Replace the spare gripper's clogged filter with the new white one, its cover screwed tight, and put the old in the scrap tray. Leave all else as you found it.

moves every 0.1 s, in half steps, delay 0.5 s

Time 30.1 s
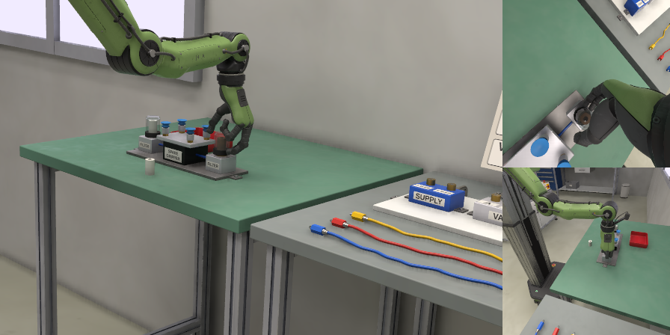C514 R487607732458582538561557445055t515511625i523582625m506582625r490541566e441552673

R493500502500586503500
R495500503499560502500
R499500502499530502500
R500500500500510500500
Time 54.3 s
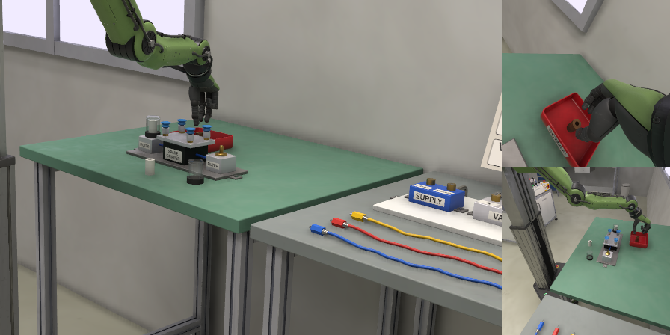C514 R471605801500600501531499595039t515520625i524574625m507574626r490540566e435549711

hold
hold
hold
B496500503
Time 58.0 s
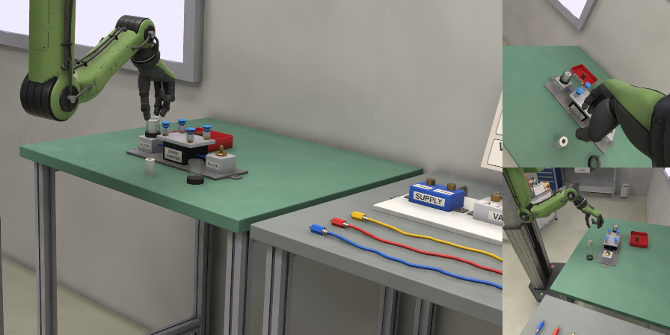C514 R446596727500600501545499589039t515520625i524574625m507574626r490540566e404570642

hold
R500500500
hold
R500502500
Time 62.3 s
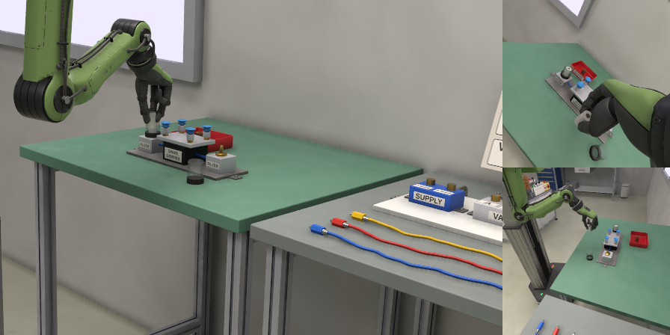C514 R446593725500600500545499589013t516532624i524562625m506559626r490542557e405570642

B500500472
R501500498 B500500454
B500500445
B500500445
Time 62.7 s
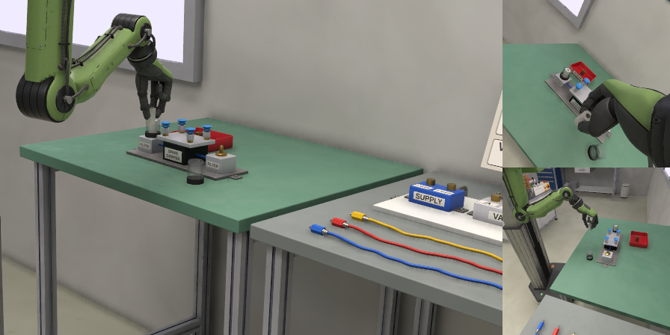C514 R446592725500600500546500589013t516532624i524562625m506559626r490542556e405570643

R500500500500500500500 B499500454
B499500471
hold
R499500502
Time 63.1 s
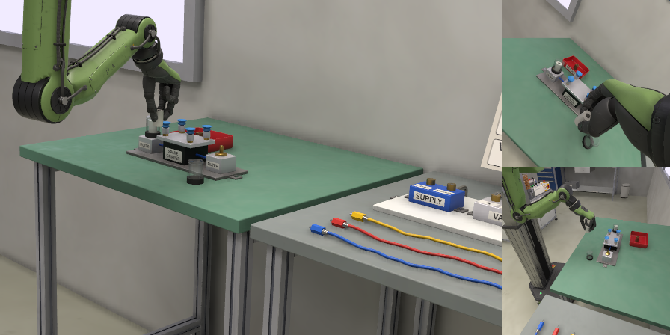C514 R454592715500600500556500583013t516532624i524562625m506559626r490542556e404570638

hold
hold
hold
hold
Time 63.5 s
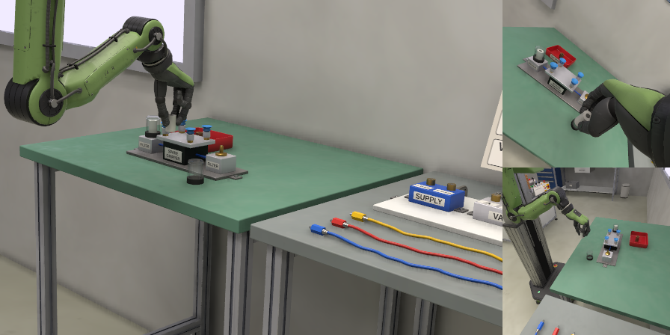C514 R459592706500600500563500577013t516532624i524562625m506559626r490542556e402570635

hold
R515500516
R533500532500502500500
R559500554500504500500
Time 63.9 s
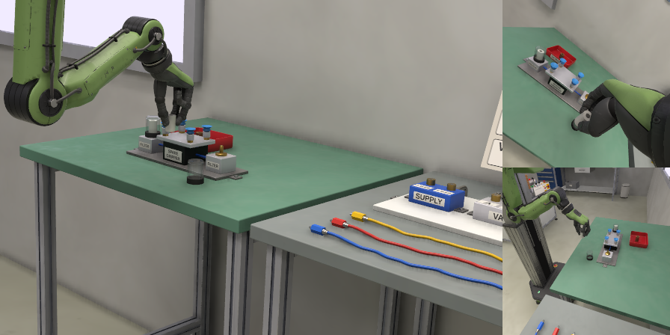C514 R459592707500600500563500578013t516532624i524562625m506559626r490542556e402570635

R580500572500506500500
R588500579500506500500t500513496i498492498r500501499
R583500575501506498500t500515495i498492497m500493496
R568504562501504498500t500516495i498491497m500492496
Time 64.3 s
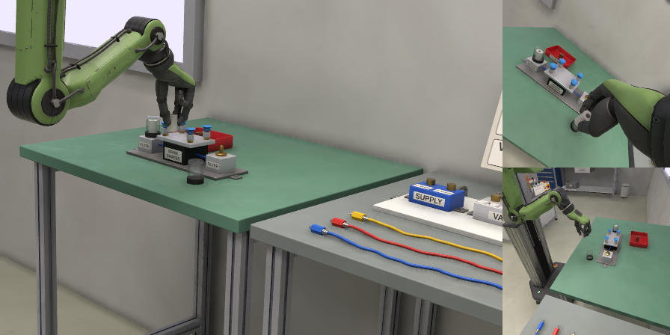C514 R462592710500600500563500577013t516532624i524562625m506559626r490542556e405570638

R551512545t501517495
R529528525500502500500t501517494
R512540510
R503538503t501515495i499492497m499493497
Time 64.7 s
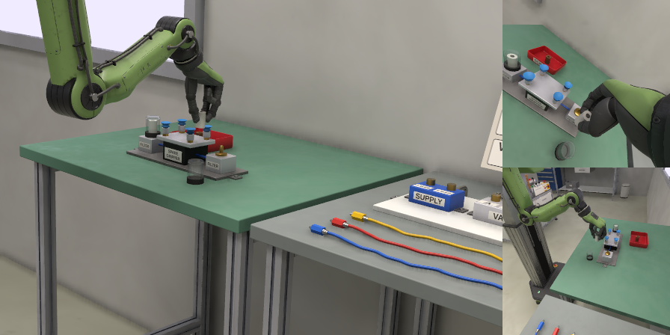C514 R479592726500600500567501575013t515532624i524562625m506559626r490543556e422569653

R500526500501500498500t501512497i499493498m500494498
R498514499
hold
Rt501513496
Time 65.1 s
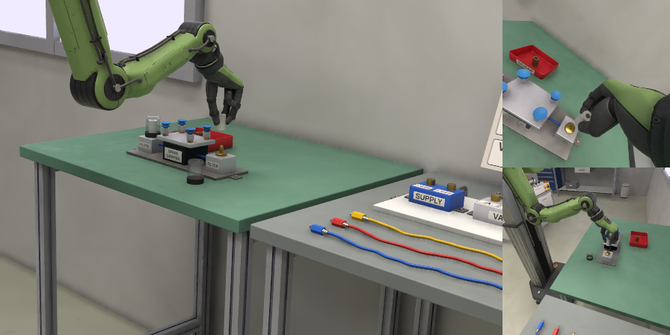C514 R487598732499600499568501574013t515532624i524561625m507559625r490543555e427566658

hold
Rt501515495
R502502501t501518494i498491497m499492497
R503506500t502518494m499491496
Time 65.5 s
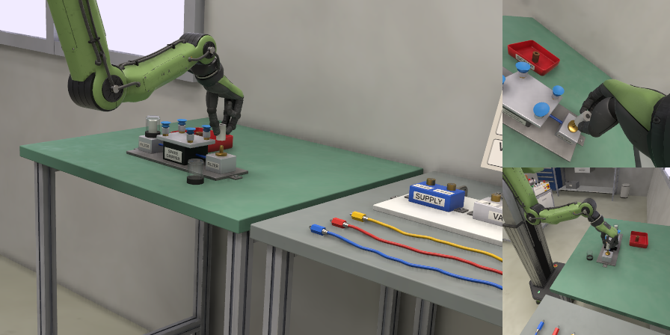C514 R487601732500600500568500574013t515532625i524561625m507559626r490543555e427567658

R503510500i498490497
R501514498
R501514498
R500510500
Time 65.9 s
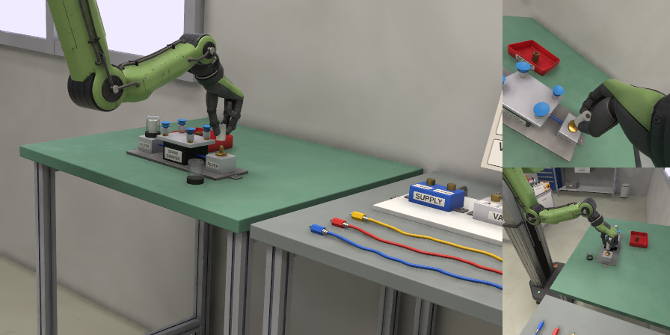C514 R487602732500600500568500574013t515532624i524561625m507560626r490543555e427567658

R500510500
R500510500
R500510500
R500512500
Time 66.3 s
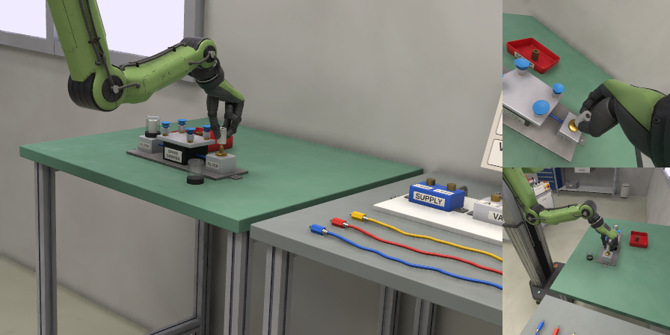C514 R487604732500600500568500573013t515532624i524561625m507559625r490543555e427567657

R500516500t502519493i498490496
R500516500t502522492i498488496m499490496
R500518500t502524491i498487495m499489495
R500518500t503525490
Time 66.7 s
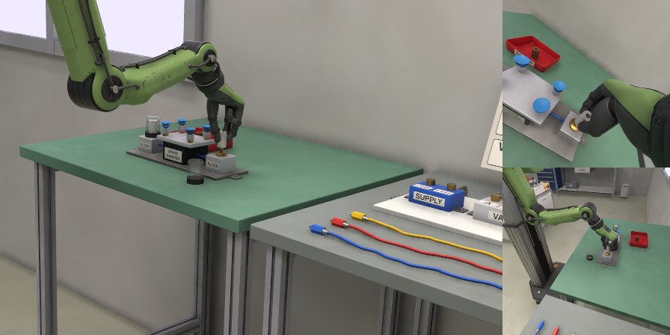C514 R487606732500600500568500573013t515532624i524561625m507559625r490543555e426567657

R500518500
R500518500
R500516500
R500516500
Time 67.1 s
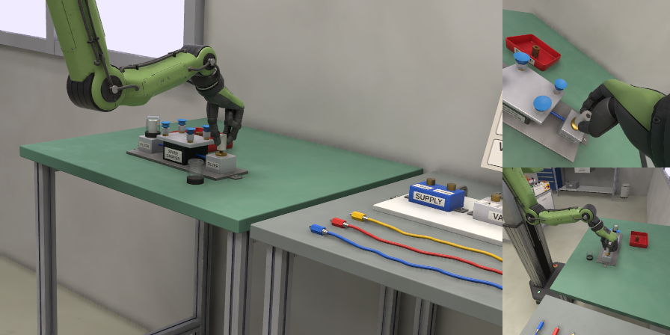C514 R487608732500600500568500573012t515532624i524561625m506559625r490543555e426567657

hold
R500516500
hold
hold
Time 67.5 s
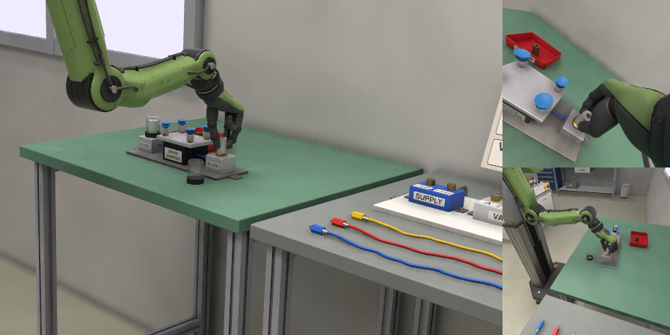C514 R487610732501600500568499574012t515532624i524560625m506558625r490543555e426567657

R498512499
R498506499
R500502500
R500500500
hold
R500500500
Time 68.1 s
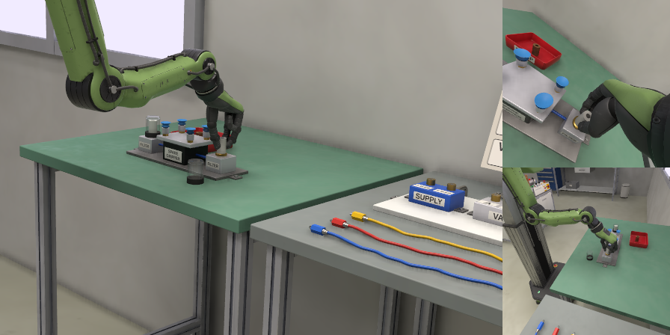C514 R487610732501600501568499574012t515532624i524560625m506558625r490543555e426567657

Rt501519494i498491497m500493497
Rt501518494
Rt501514496i499493498m500495498
R502502501t500505499i500497499m500498499
Rt500499500i500501500m500501500
R502500501t500499500i500502500m500502500
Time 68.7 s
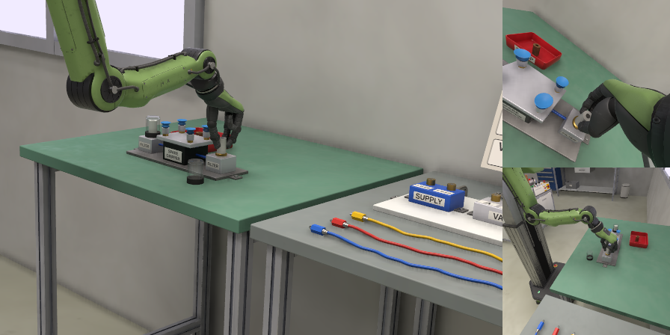C514 R487609732500600500568500574013t515531624i524561625m507559625r490543555e426567657

Rt500498499i500503500m500504500
Rt500497500i500504500m500504500
R502496501t500489499i500512500m500513500r500498504
R500486500t500483500i500518500m500519500r500497506
R498476499500502500500t500486500i500514500r500498508
R494460492502504501500t500493500
R489450485505510504500r500500504
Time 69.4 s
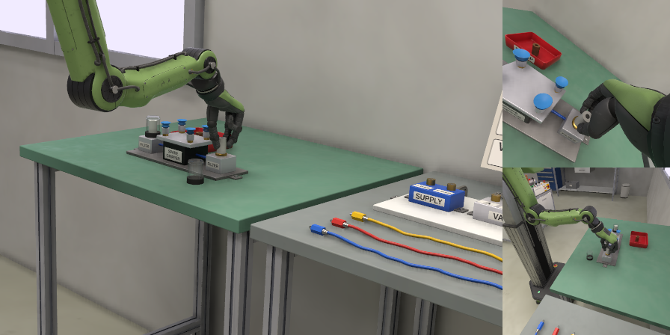C514 R488610732500600500568500573020t515528624i524564625m507562625r490543555e426567657

R490464481514526512500
R491486479521542518500r500500502
R493500478527548521500
R490504475531548519500
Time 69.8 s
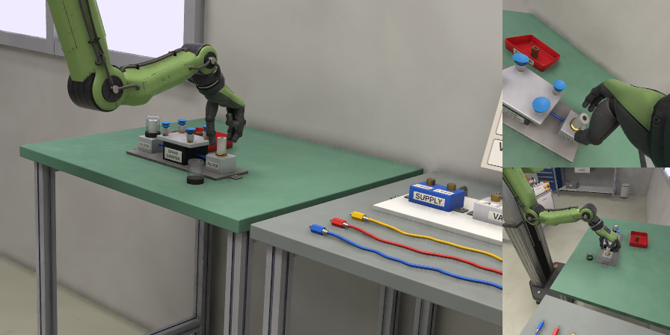C514 R487604732500600500569500573053t515513624i524581625m507581625r490541563e426567657

R487508470535546517500
R482512466539544516500
R479514463543540511500
R479514463545534510500
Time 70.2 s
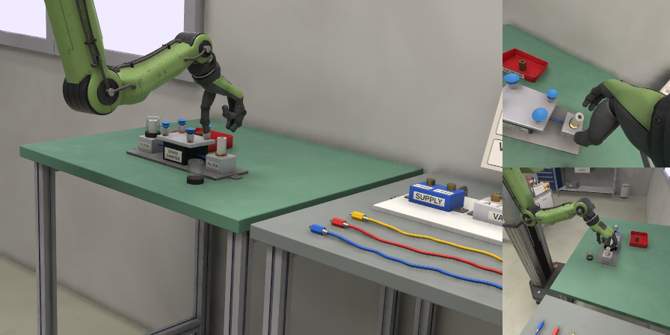C514 R485600728491598516585500552054t515512624i524581625m507581625r490541566e424568651

R482512469536526507500
R487508478526516504500
R495504490514508502500
hold
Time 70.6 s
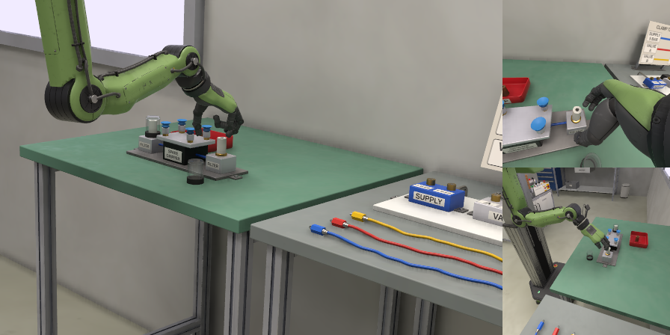C514 R481601722490588546598499522054t515512624i524581625m507581625r490541566e417570637

hold
hold
R494508489506502500500
R486516477516506500500
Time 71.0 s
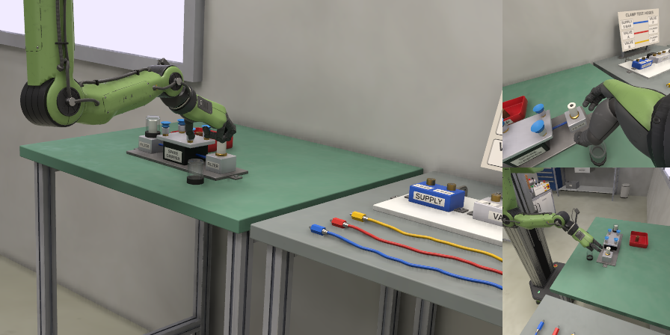C514 R479603718494577564600500509054t515512624i524581625m507581625r490541566e411569627

R478530465526508501500
R474538459531508501500
R481542467526506501500
R490542481514504502500
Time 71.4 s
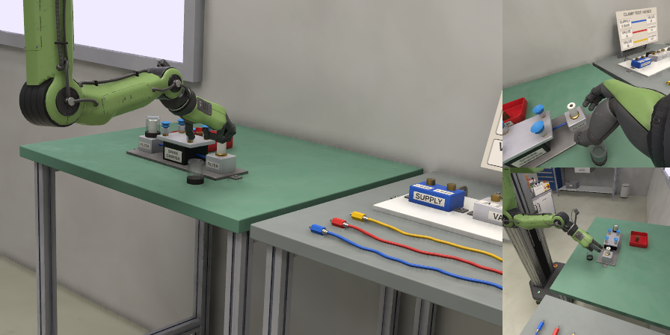C514 R478603718495575565600500508054t515512624i524581625m507581625r490541566e410569625

R497542495507502501500
R498540499506502500500
R500530500
R500520500503500500500
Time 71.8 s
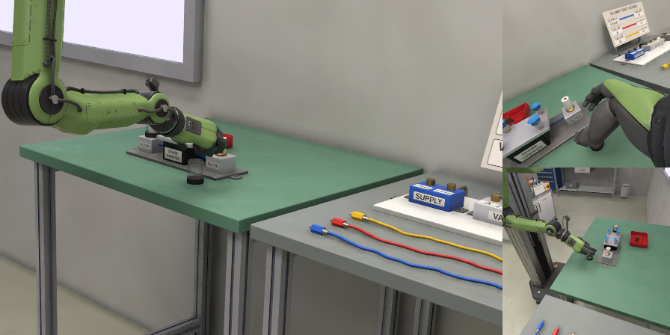C514 R474610711498562579600500503054t515512624i524581625m507581625r490541566e405567616

R500510500
hold
hold
Rt500505500i500496500m500496500
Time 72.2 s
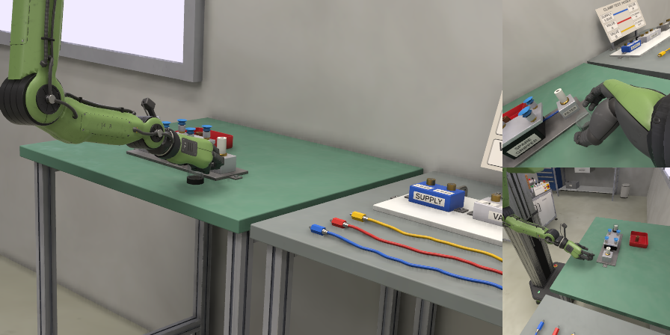C514 R473618710499558582600500502054t515512624i524581625m507581625r490541566e405567617

Ri500495500m500495500
Rt500505500i500495500m500495500
Rt500504500i500495500m500495500
Rt500503500i500495500m500495500
Rt500503500i500496500m500495500
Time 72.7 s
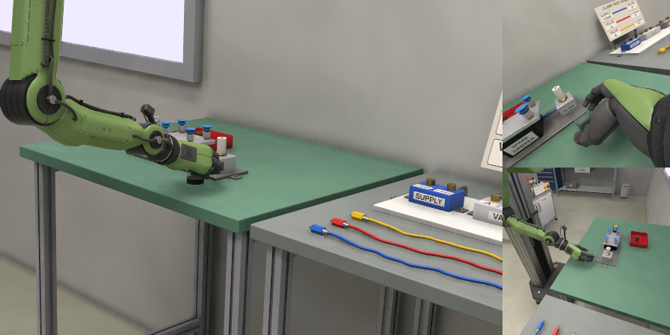C514 R473619710499557582600500502052t515513624i524580625m507581625r490541566e405567618

Rt500503500i500496500m500495500
Rt500503500i500496500m500495500
Rt499504500i500496500m500495500
Rt499499500i500496500m499500500
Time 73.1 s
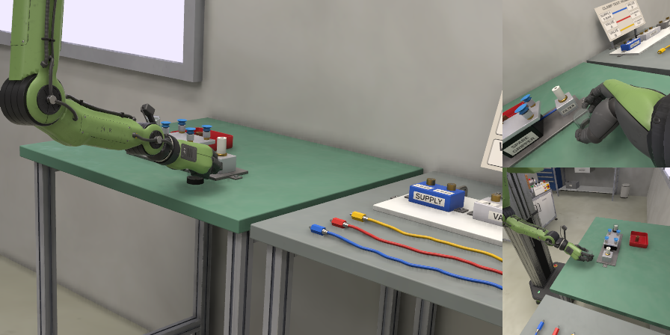C514 R473619710499557582600500502040t515519624i524574625m507574625r490541566e405567618

Ri500495500m500501500
Rt500504500i499500500m500498500
Rt501510499i499499500m500495499r500500498
Rt501514498i499497499m500493498r500500497
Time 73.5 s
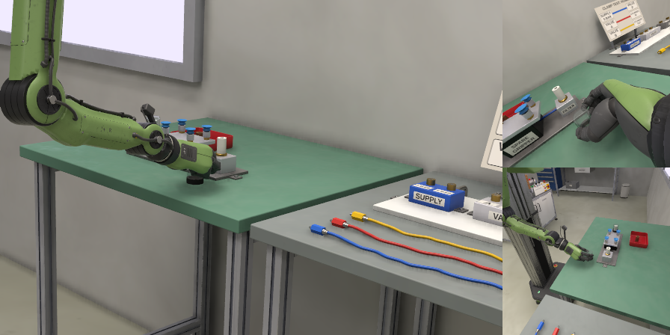C514 R473619710499557582600500502032t515521624i524569625m507569625r490541566e405567618

R500498500i500495499
R500488503t500512497i499493498m500492497r500500497
R502474504r500500497
R505452507m499492498
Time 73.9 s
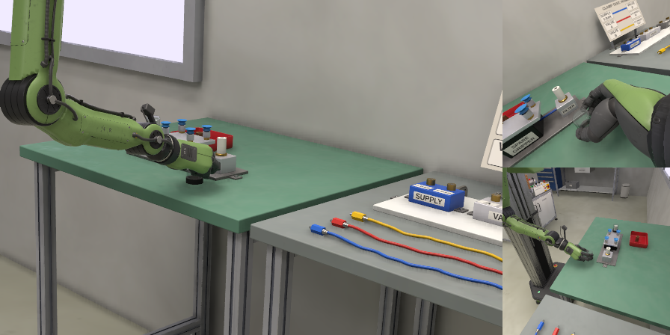C514 R473619710499557582600500502031t515522625i524568626m506568626r490541566e405567618

R508434512m499493498r500500497
R514428523500500500500
R522430535500502500500
R529434549t501513498i500494499r500501497
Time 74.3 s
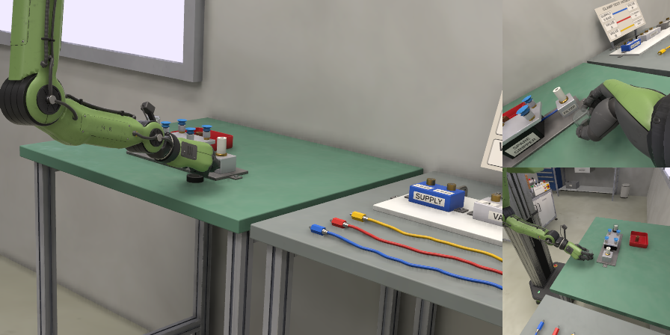C514 R474617710499557582600500502030t515522624i523567625m507567625r490541562e405567617

R534442556500502500500
R535464560
R537486558r500501499
R530498547
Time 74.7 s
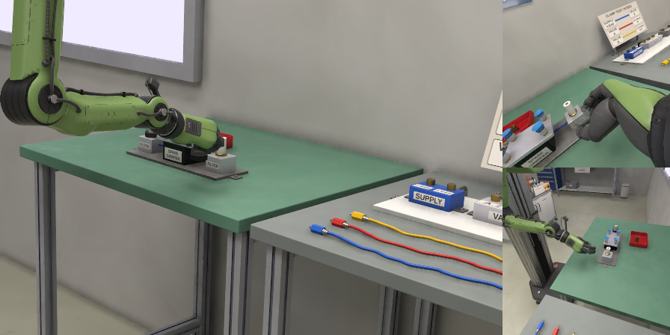C514 R477602715499557582600500501030t515522624i523567625m506567625r490541559e407568618

R521502531500500500500
R509502514
hold
hold
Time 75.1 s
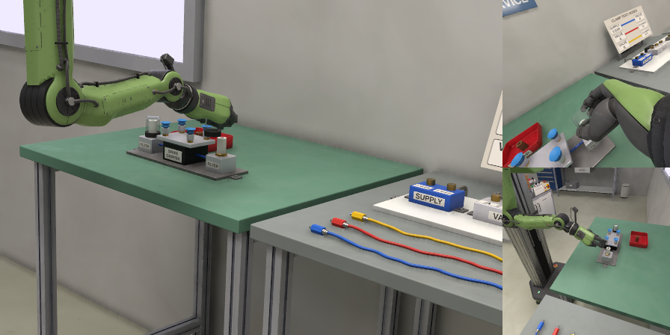C514 R484594727500557582600500500030t515522625i524567625m506567625r490542556e413570630

R501506498
R501514498
R501526498
R501532498
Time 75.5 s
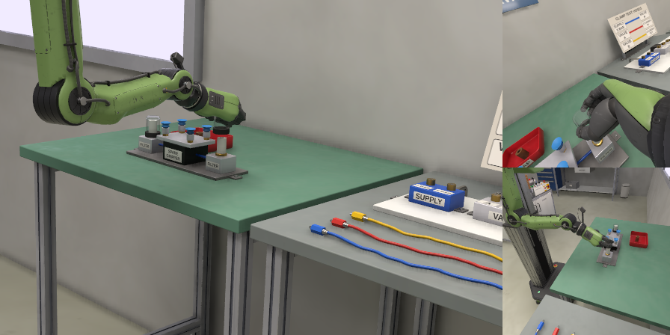C514 R487594731500557582600500500030t515522625i524567625m506567625r490542556e415570635

R501532498
R500528500
R500524500
R502518501
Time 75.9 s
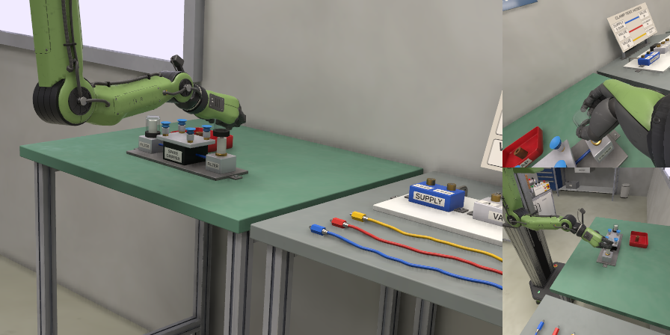C514 R487597731500557582600500500030t515522625i524567625m506567625r490542556e415570635

R502514501
R500514500
R500510500
R500508500
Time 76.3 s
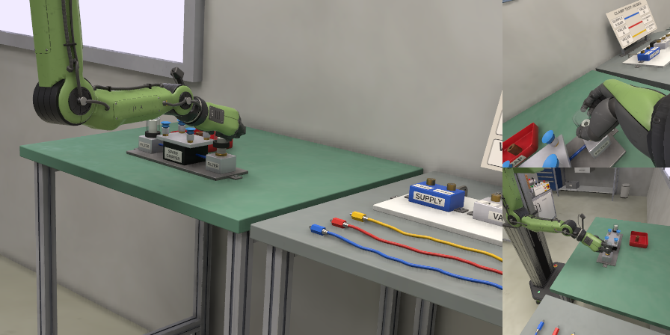C514 R487604731500557582600500500030t515522625i524567625m506567625r490542556e415570635

hold
hold
R500502500
hold
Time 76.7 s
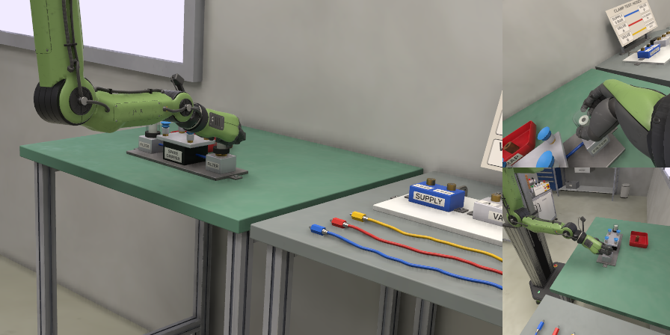C514 R487607731500557582600500500030t515523625i524567626m506567626r490542556e415570636

Rt500510498i499495499m500495499
Rt500503500i500498500m500498500
Rt500499500i500501500m500501500
R500500500498500499500t500498500i500502500m500502500
Rt500497500i500503500m500503500
R500500500498500499500t500496500i500504500m500504500
R500500500497498497500t500490500i500512500m500512500r500499504
R499498502491496495500t500492499m500511499r500499505
R500496503484490491500r500499505
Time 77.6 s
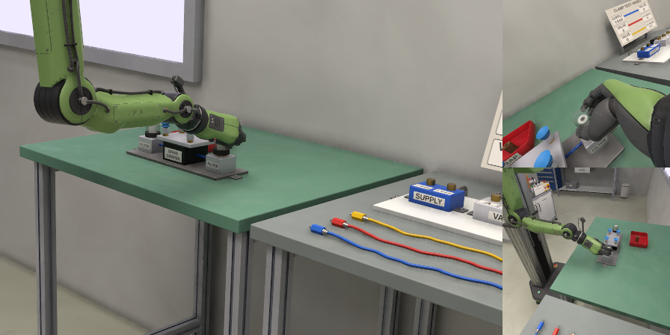C514 R488607731500557582600500500032t515521625i524569626m506568626r490542556e415570636

R500494506468482482500t500499500r500499506
R499494507454472476500r500499505
R499494510446468477500
R499496510442464481500
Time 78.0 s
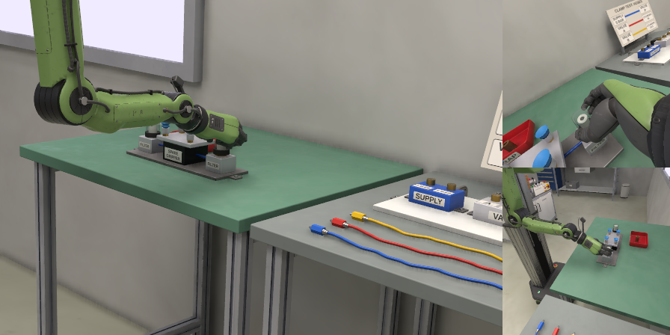C514 R487607731500559580600498501048t515514625i524577626m506577626r490542558e415570636

R501496511442462487500r500500501
R501496511443460493500
R501498511443458498500
R501500511444456504500
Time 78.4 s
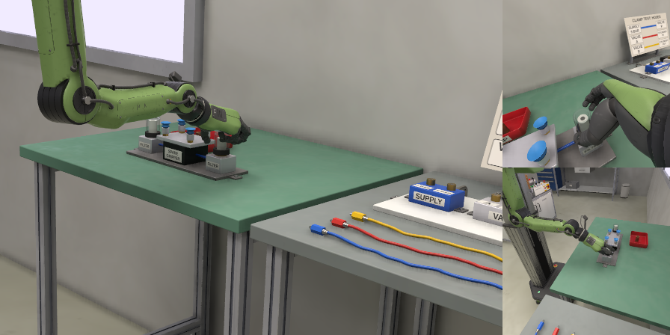C514 R487607731498578562598488518055t515511625i524582626m506582625r490540565e418570640

R501502511447456509500
R502502510449454514500
R499502510453450515500
R499500510458446514500
